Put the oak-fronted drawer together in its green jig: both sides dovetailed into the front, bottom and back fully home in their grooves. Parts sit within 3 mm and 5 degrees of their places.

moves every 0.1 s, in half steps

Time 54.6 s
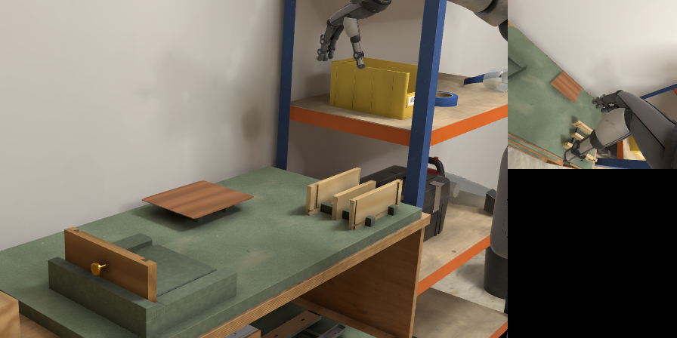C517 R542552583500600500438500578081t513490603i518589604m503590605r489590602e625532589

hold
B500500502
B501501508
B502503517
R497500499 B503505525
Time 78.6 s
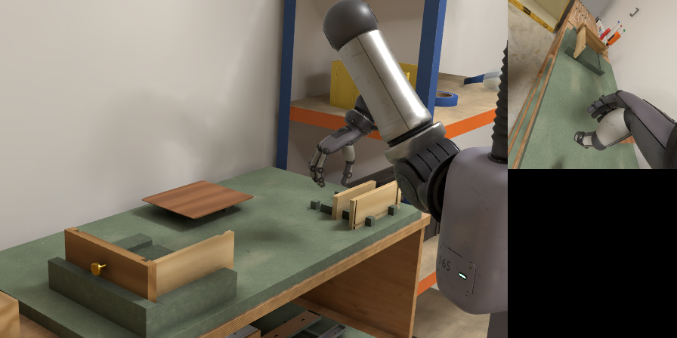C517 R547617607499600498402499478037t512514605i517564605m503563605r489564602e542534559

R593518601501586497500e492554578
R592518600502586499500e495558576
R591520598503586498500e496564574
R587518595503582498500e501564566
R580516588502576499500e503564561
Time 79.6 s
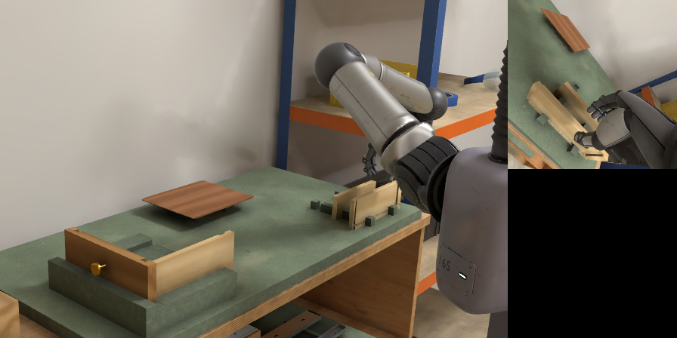C517 R576623639500600500424500565037t512514605i517564605m503563605r489564602e541555582

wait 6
R496498498
hold
R496498498
hold
hold
hold
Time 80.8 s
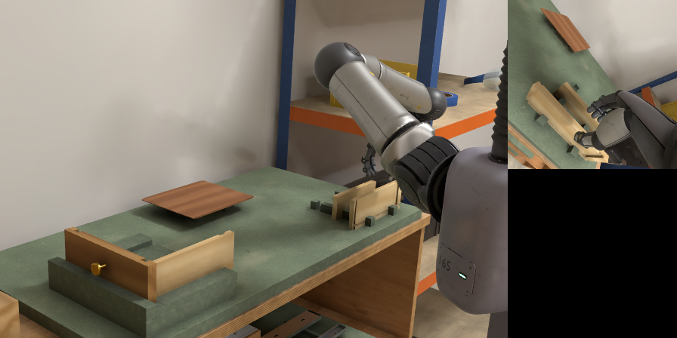C517 R575623639500600500424500565037t512514605i517564605m503563605r489564602e541555582

R498514497t501506500i500495500m500495500r500495500
R498530497
R499544498m500495500r500495500
R499548498t500505500i500495500m500495500r500495500
R499544498t500504500m500495500r500495500
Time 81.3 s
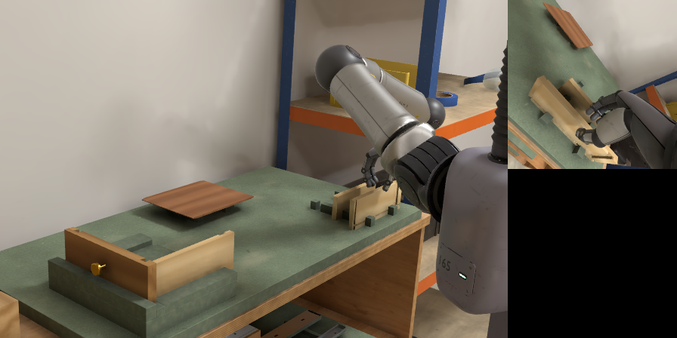C517 R575630639500600500423500564025t513521605i517558605m503557605r489558602e542557584

R501536497t500504500i500495500m500495500r500495500
R501524497t500504500i500495500m500495500r500495500
R501514497500500500500t500504500i500495500m500494500r500495500
Rt500505500i500495500m500494500r500495500
Rt500505500i500495500m500494500r500495500
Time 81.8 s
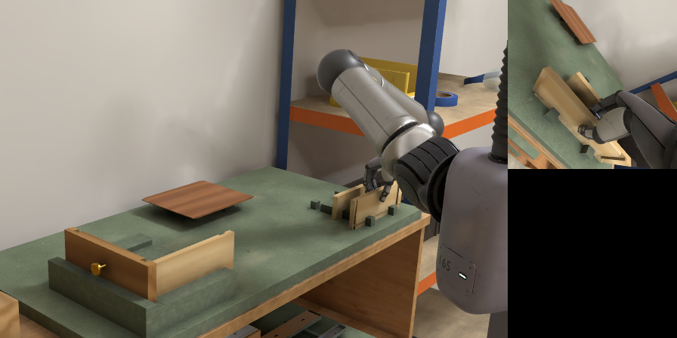C517 R575636639500600500424500564011t513527605i517550605m503549606r489550602e543559586

Rt500503500i500495500m500500499r500495500
Ri500499500m500498499r500499500
Rt500508498i500498499m500497499r500498499
R499496498t501512496i500496498m501495499
R499476498
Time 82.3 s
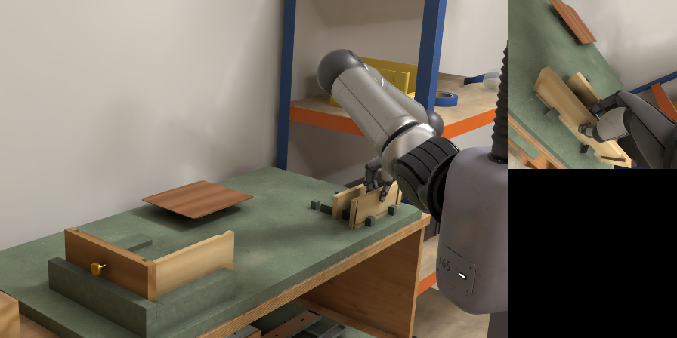C517 R575635639500600500423500564008t513528605i518548605m503548606r489548603e543559586

R499448498t501510497r501498499
R499410498500500500500m500496498
R493384492
R469378478e465462446
R438392460e447460424
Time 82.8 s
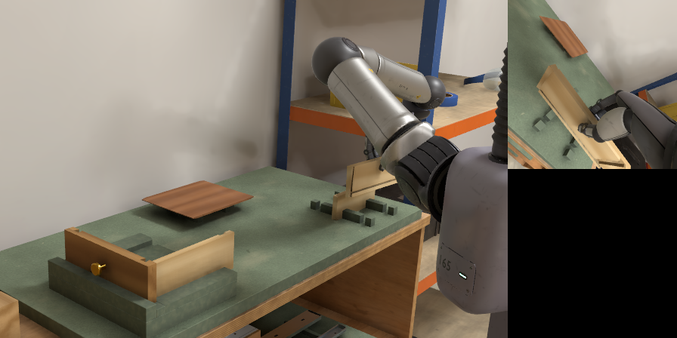C517 R572615637500600500423500564008t514528605i518549605m503548606r490547602e539552579

R402426438e430466402
R381456425500498500500e424474382
R370476418e425488373
R367484417e431502364
R367486417500498500500e441512361
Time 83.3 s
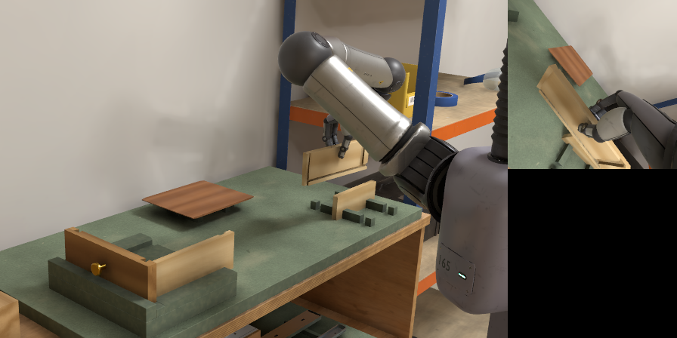C517 R545606620500600500423500564008t514528605i518549605m503548606r490547602e523548553

R369486416e452522359
R369486416498498501500t499509497e463530360
R369486416498498501500e475538364
R369488416e487544369
R369488416501496502500e497546377
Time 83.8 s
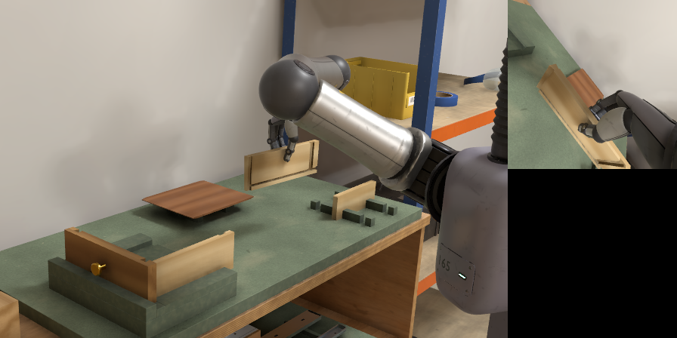C517 R516604602501600500422501563008t514528605i518549605m503548606r490547602e516555521

R369490416e506548390
R369492416e513546403
R369494416e516546419
R370494418500498500500e516544431
R370496418e513542446
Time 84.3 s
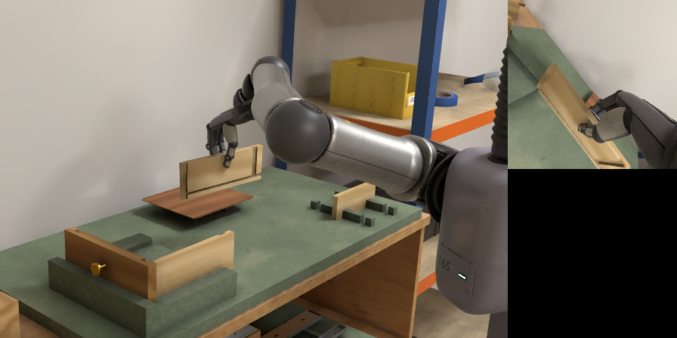C517 R486602583501600500421500561008t514528605i518549605m503548606r490547602e518566499

R370498418e511536459
R369498416499498503500e506534471
R370498418e502530483
R376498421499498503500e498526492
R387498427t498509497i500495498e494520501
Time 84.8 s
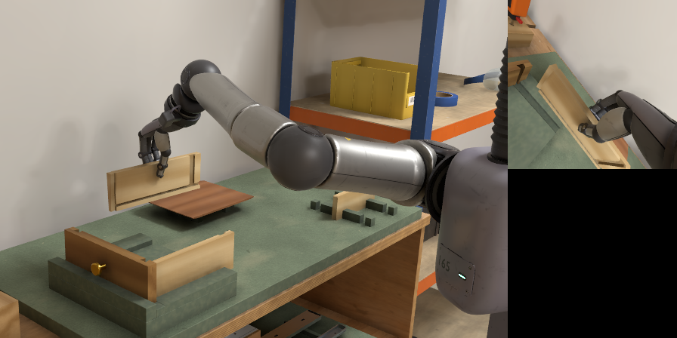C517 R457603565501600500420501560008t514528605i518549605m503548606r490547602e519573493

R411498441e491516508
R436496456
R466496476
R487496489
hold
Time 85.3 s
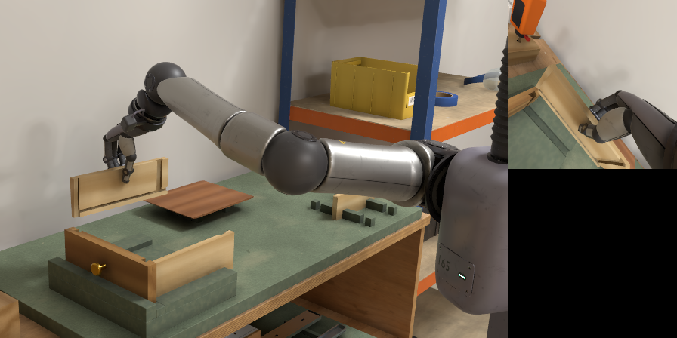C517 R445603557500600500420500560008t513528605i518548605m503548606r490547602e518575495

R502496499500498500500
hold
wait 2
R503498498
hold
R504504500
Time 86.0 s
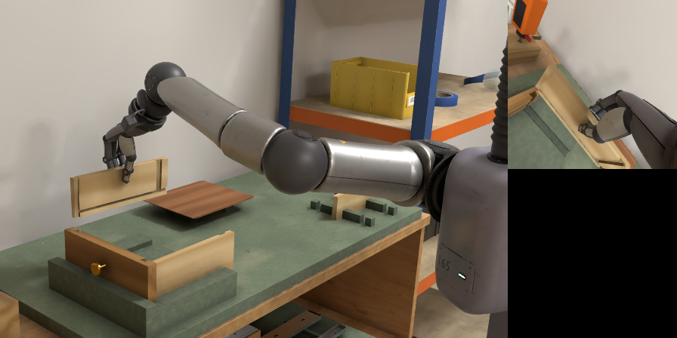C517 R445603557500600500420500560008t513528605i518548605m503548606r490547602e518575495

R507518500502498496500
R508526502501496495500
R507524500
R504518500
R502516499
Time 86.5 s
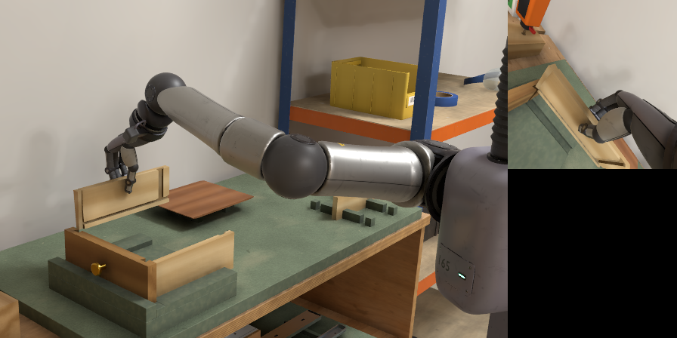C517 R446608558503600501419502558008t513528605i518548605m503548606r490547602e518577494

R502516499
R502518499
R503516498e501516495
hold
hold
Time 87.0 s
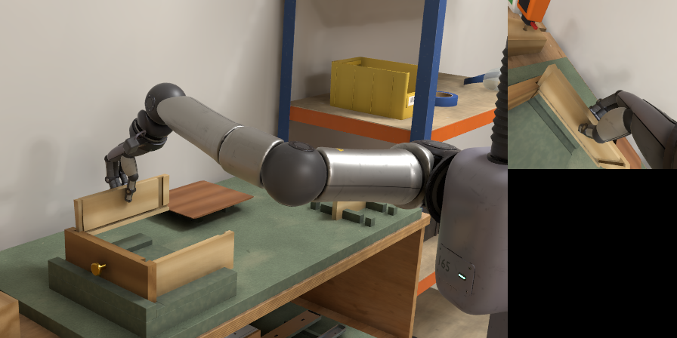C517 R446612558503600501419502558008t513528605i518548605m503548606r490547602e518579494

hold
R502498499
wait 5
R504496500
R506496499
hold
hold
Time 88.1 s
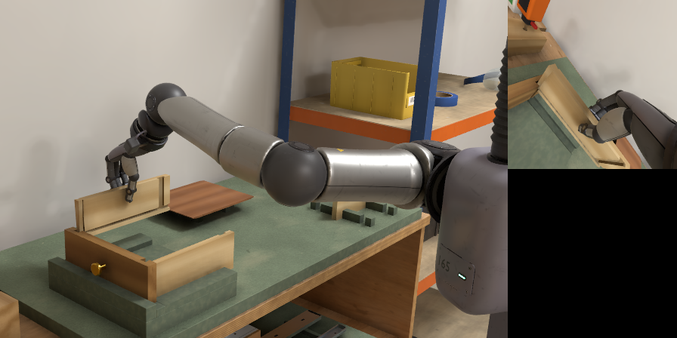C517 R447612558503600501419502558008t513528605i518548605m503548606r490547602e518579494

hold
R502510499
R499524498
R499540498
R499548498
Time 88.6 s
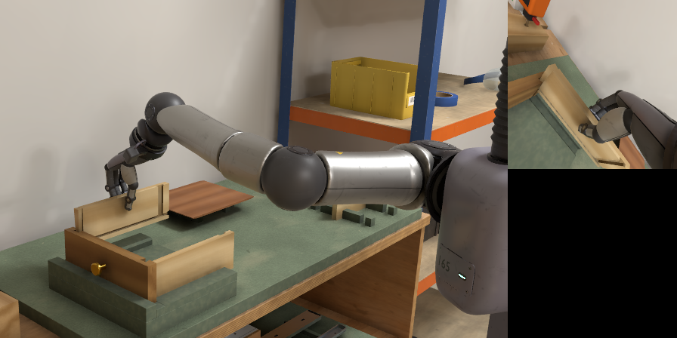C517 R446617558503600501419502558008t513528605i518548605m503548606r490547602e518581494

R502552499
R502552499500502500500e501528495
R503548498e497532499
R502540496e499526498
R503522498
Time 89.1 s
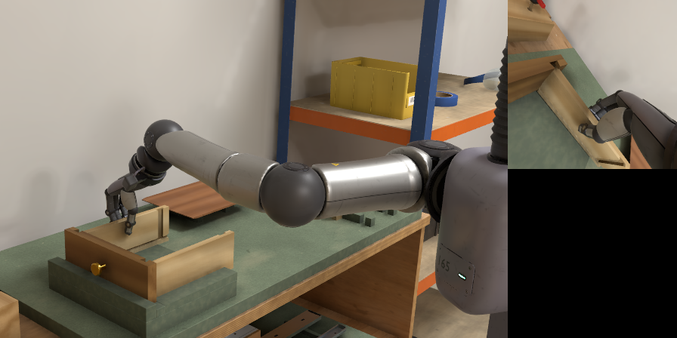C517 R446628558503600500419502559008t513528605i518548605m503548606r490547602e517587493

hold
hold
R502502499
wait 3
R502500499t499505499i500498500m500498500
R502498499t500500501i500500501m500499500r500499500
Rt500498500i500501500m500501500r500502500
R502494499t500498499i500503499m500503499r500503500
R502474499t500497499i500504499m500504499r500505500
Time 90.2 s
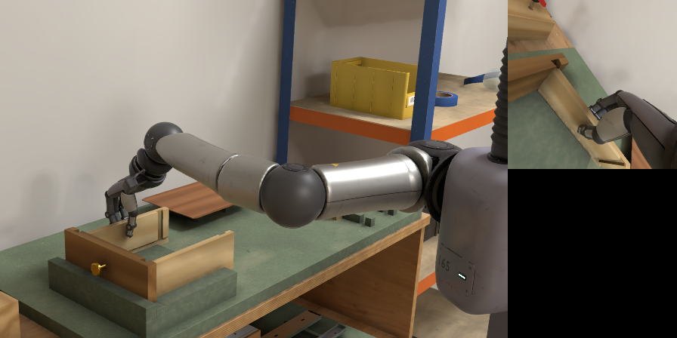C517 R446628558503600500419502559012t513525604i518551605m503550605r490549602e517587493

R503448501t500493500i500508500m500510500r500509500
R507416508496506500500t500493500i500509500m500511500r500509500e497460511
R513400523487514498500m500508500r500508500e487450530
R524424551471530498500r500505500
R538462578456546495500
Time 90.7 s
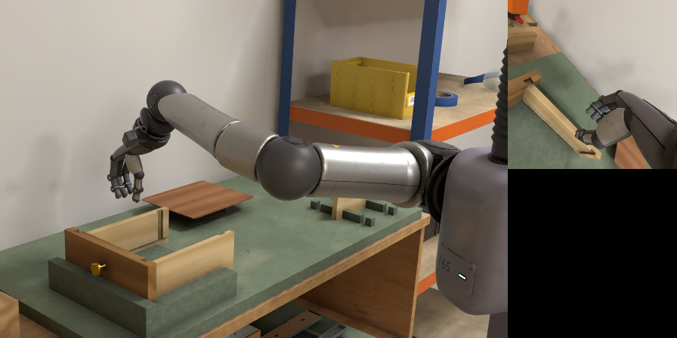C517 R449612563504599489427510567030t513518604i518560605m503561605r490560602e516578497

R546494596447558496500
R549504601444562495500e468468606
R549510598444562495500e473474614
R551514597444560495500e481480619
R551520597444560495500e490484623
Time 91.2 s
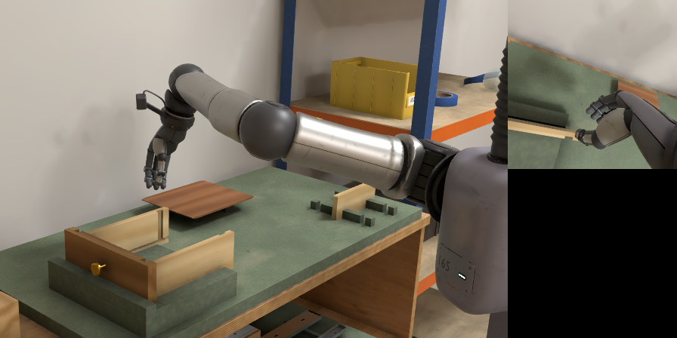C517 R459614584493585448464546581030t513518604i518560605m503561605r490561602e509571521

R551524597444560495500e497492628
R551530597444562495500e507500632
R552532595444562495500e516506633
R554536594444562495500e527514632
R553540592444560495500
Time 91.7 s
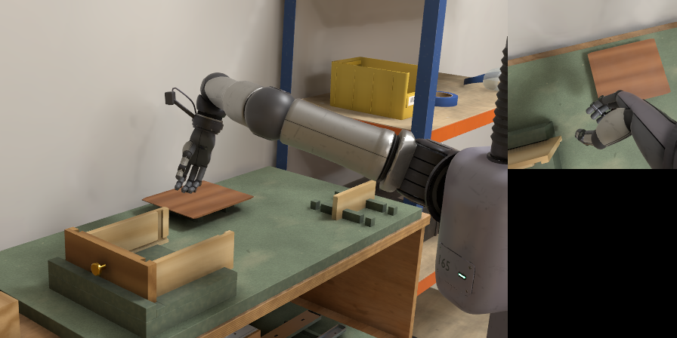C517 R469620605465558426503580561030t513518604i518560605m503561605r490561602e511571550

R550540587447558496500
R546538580451554496500
R538530563461544497500
R529520546471532498500
R516510523486518499500
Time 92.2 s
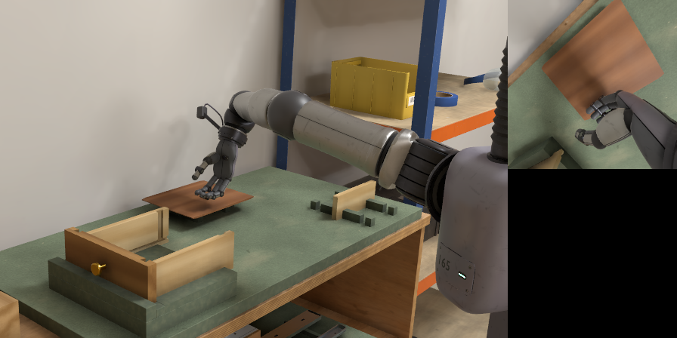C517 R476627621441535428521594528030t513518604i518560605m503561605r490561602e521576573

hold
hold
R501498497500500500500
hold
hold
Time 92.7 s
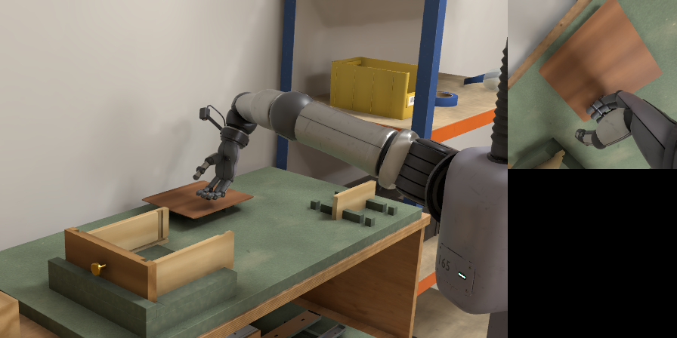C517 R476627621439534428522594526030t513518604i518560605m503561605r490561602e522577575

hold
hold
R501500497
hold
R499500498
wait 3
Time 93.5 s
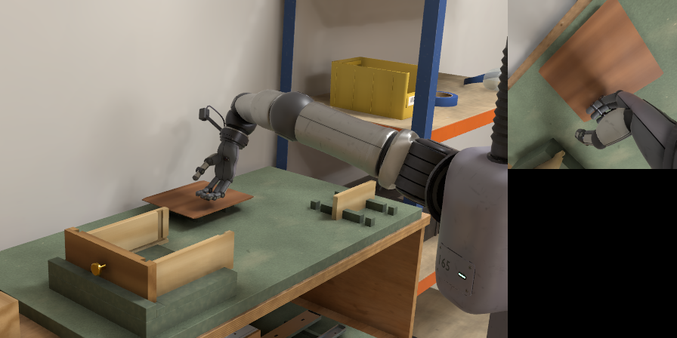C517 R476628621439534428522594526030t513518604i518560605m503561605r490561602e522577575

B499499500
B494495500
B485486500
B474476501
B464468501
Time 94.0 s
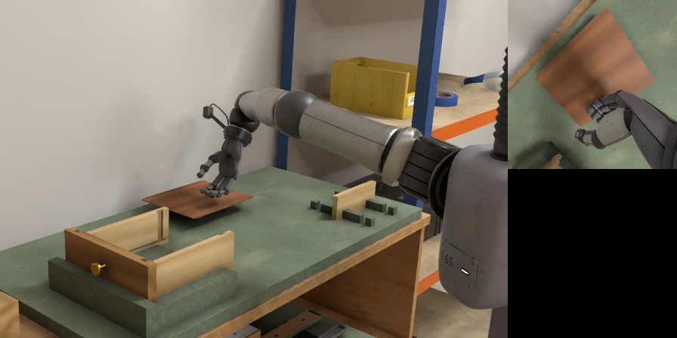C517 R479627628440535428522594527030t513518604i518560605m503561605r490561602e526577582

B458462501
B456460501
B456460501
B460464500
B467470500
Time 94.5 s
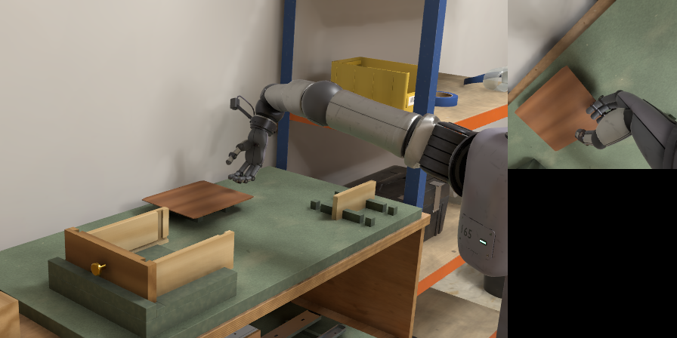C517 R494628655440534428522594526030t513518604i518560605m503561605r490561602e540577609

B476478500
B486487501
hold
hold
R499498494
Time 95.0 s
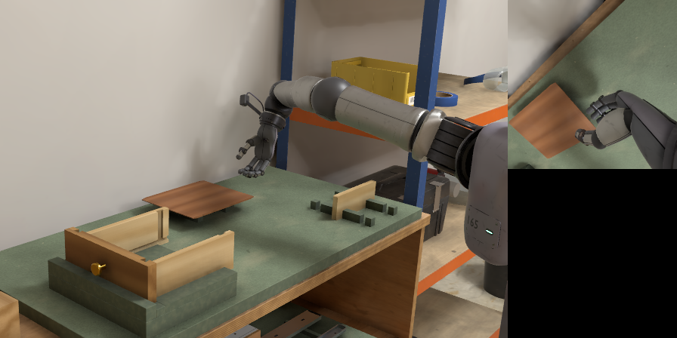C517 R498627663440534428522594526030t513518604i518560605m503561605r490561602e544577617

hold
hold
hold
hold
R498516501t500503500i499498500m500496500r500497500
